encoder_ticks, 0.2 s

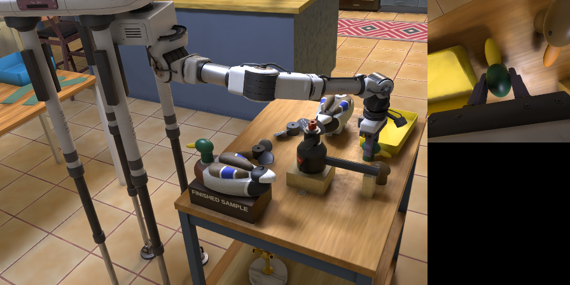R joints 29 92 -105 65 98 -77 56, 879 26 859, 0 -1 -100, -36 -93 1, 38. Torso joints 674. Base. Camera 804 -1153 1635, -31 79 -53, 95 30 -11
2378,3096,851,2791,3164,1166,2685,38,674,0,0,2048

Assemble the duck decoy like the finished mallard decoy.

2383,3114,869,2801,3171,1144,2670,28,674,0,0,2048
